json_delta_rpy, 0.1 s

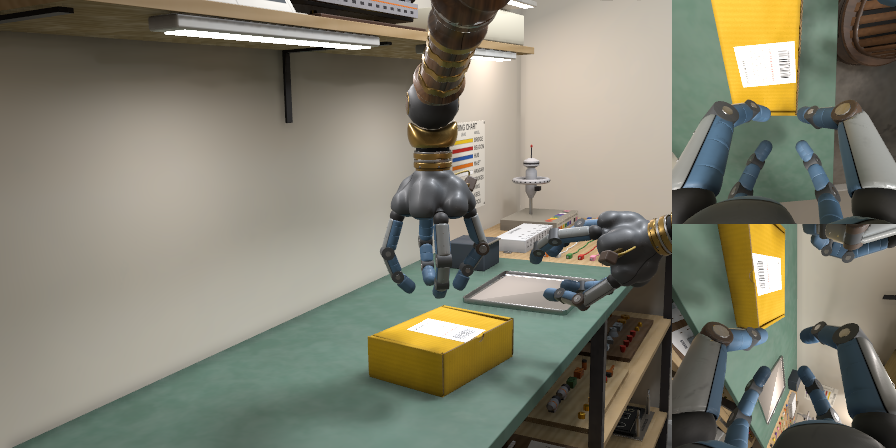R 524 242 173, 90 16 -41, 41 -65 65, 70, tips 0 -45 179, 45 0 179, 0 44 179, -44 0 179. L 600 460 181, 0 0 -100, -58 -82 0, 60, tips 0 39 179, 40 0 179, 0 -40 179, -40 0 178. Base. Camera -189 1282 472, 77 -61 -17, -63 -78 -3

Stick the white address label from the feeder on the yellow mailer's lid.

{"done": true}
